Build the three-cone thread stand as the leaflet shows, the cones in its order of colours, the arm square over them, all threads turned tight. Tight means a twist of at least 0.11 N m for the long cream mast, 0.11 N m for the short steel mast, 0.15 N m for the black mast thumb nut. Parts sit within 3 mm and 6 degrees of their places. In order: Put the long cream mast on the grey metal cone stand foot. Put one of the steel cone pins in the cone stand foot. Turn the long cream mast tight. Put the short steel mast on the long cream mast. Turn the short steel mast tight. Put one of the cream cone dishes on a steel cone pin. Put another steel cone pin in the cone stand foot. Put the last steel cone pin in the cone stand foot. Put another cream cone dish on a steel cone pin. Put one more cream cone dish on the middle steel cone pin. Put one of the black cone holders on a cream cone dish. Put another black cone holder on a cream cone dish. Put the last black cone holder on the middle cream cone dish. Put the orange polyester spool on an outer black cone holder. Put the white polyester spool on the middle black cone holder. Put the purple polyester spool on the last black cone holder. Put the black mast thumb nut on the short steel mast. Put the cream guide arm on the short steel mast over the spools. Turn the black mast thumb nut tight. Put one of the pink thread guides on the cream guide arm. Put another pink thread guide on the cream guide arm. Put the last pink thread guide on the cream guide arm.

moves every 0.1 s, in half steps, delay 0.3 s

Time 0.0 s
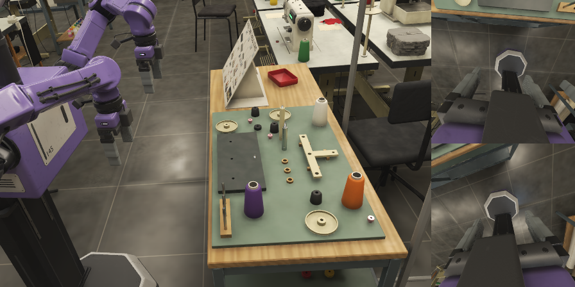C534 R429635445500600500489500401094e392569370 L443619510500600500490500401094e398571580

hold
R500494500 L500494500
R500480500e500482500 L500480500e500482500
R500462500e500464500 L500462500e500464500
R500446500e500448500 L500446500e500448500
R500442500e498446501 L500442500e499444498
R500444500e498448501 L500444500e499446498
R500458500e502452499 L500458500e501452502
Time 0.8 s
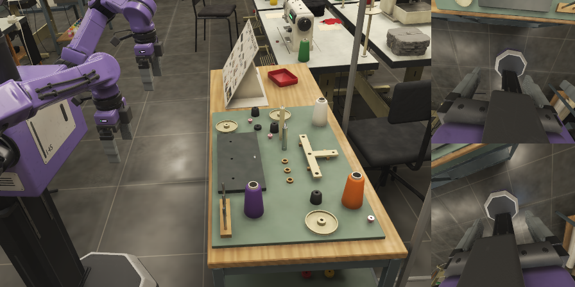C534 R429631445500600500489500401094e392564370 L443614510500600500490500401094e398566580

R500476500e502468499 L499476498e502468503
hold
hold
hold
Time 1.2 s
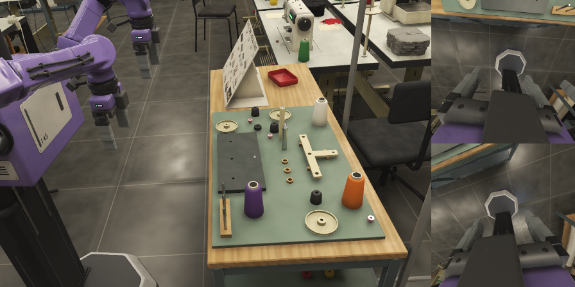C534 R429621445500600500489500401094e392556370 L443605510500600500490500401094e398557580

hold
hold
R495490496500496493479 L494500495499496496485
R492482491498494487460 L486502487499490491460e501510509
R485466486497488475460 L474506477499482481466e504514512
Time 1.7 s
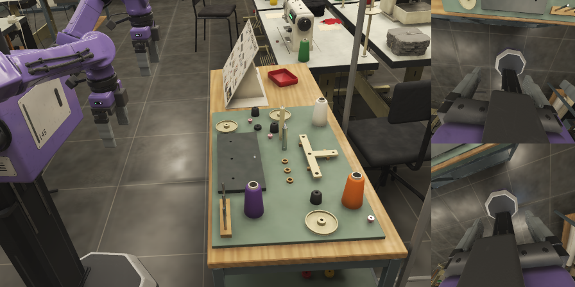C534 R429621445500600500489500401094e392555370 L443605510500600500490500401094e398557580

R480458482497484468460 L464506469500476476460e505514511
R477450482498482462500 L459508465499472471500e502504503
R479450483499482464500 L458508464499472471500e504496492
R483456485501484470500 L461508464502472472500e509490484
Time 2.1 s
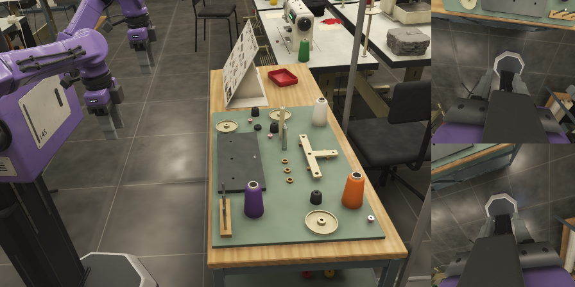C534 R427617443510600499494500400028e386554367 L441606508507600500497500400032e398559582

R488468489501488477500e469514473 L463508465503474473500e509480474
R495482493e487514482 L471506472504478478500e505478472
L479504480501484484500
L489502491502490492500
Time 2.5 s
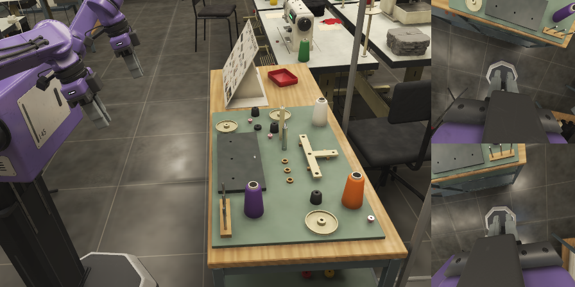C534 R424609440531595502505500400014e377555361 L433607501525597504514500401014e399557580

hold
L498500501
hold
hold
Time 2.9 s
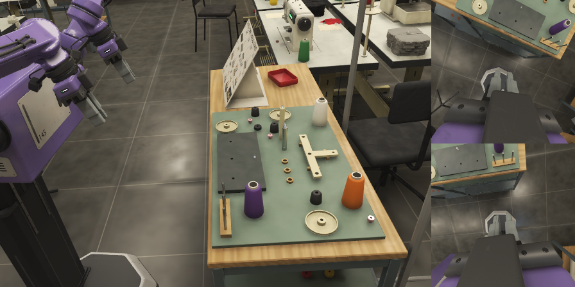C534 R423608440534594502507500400014e377556360 L430608498533594508524500403014e400554576

hold
B501500506
B503500516
B506500528
B509500540
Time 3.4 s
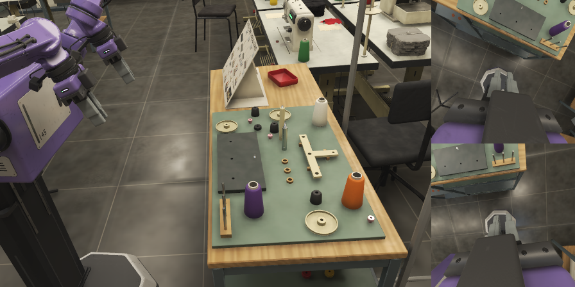C534 R424608440534594502507500400014e377556360 L430608498533594509524500403014e399554576

R502500503 B511500550
B512501560
L499500503 B514501567
B515501574
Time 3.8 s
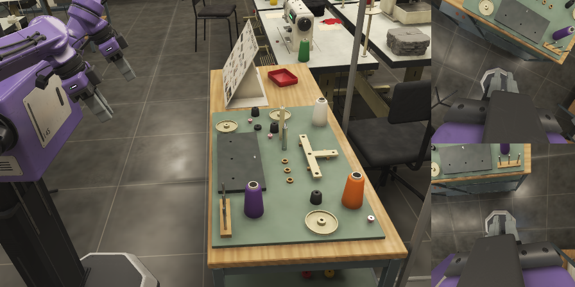C534 R430608448533594506517500401014e392556364 L430608506532594512534500406014e392554581

R499500503 B517501578
B517501582
B518501584
B517501584
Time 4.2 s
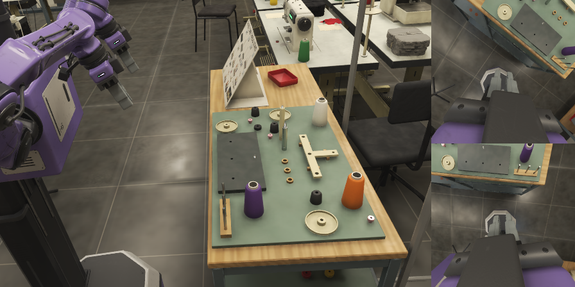C534 R439607467531594513537500407014e419556376 L427608523529594518553500415014e374554589

B517501582
B517501578
B516501573
B514501566
